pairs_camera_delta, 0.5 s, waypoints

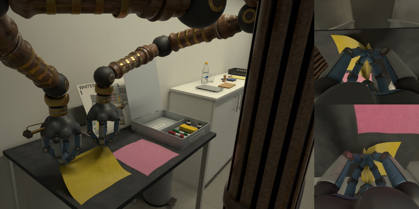R -231 161 992, -9 96 27, 12 28 -95, 1, tips 0 -11 176, 12 2 176, 0 10 175, -9 -1 175. L -339 201 855, -3 94 33, -99 1 -12, 2, tips 0 12 176, 12 -2 176, 0 -9 175, -9 1 175. Base. Camera 560, 6 -95 -30

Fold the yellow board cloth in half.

R: position x=-45 y=-98 z=+10 rotation rx=+0.0 ry=+0.0 rz=-0.1 grip=-1 thumb thumb_x=+0 thumb_y=+15 thumb_z=-9 index index_x=-23 index_y=-1 index_z=-16 middle middle_x=+0 middle_y=-22 middle_z=-15 ring ring_x=+21 ring_y=+1 ring_z=-15 | L: position x=-46 y=-96 z=+6 rotation rx=-0.1 ry=+0.0 rz=-0.1 grip=-2 thumb thumb_x=+0 thumb_y=-15 thumb_z=-10 index index_x=-25 index_y=+2 index_z=-17 middle middle_x=+0 middle_y=+21 middle_z=-15 ring ring_x=+22 ring_y=-1 ring_z=-15 | base forward=+0 left=+0 turn_left=+0.0
